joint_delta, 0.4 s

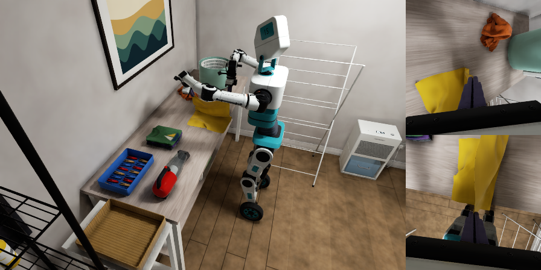R joints 98 24 -80 122 102 -88 98, 304 -10 198, 0 16 -99, 4 -99 -16, 2. L joints 101 19 -103 61 -49 66 34, 588 0 194, 1 -56 -83, 0 -83 56, 2. Torso joints 402. Base. Camera -74 1512 1111, 28 -73 -62, -93 -36 0

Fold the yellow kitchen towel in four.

R470414475458448492536498 L484543487533487489481498 T501 B500500500
